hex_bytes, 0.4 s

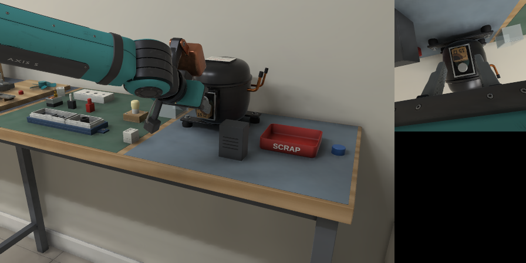R -5 245 773, 36 54 76, -90 0 43, 50. Camera 345, 0 37 93, 100 0 0

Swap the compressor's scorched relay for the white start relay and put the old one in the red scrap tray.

7EC7FB9548018008008B6
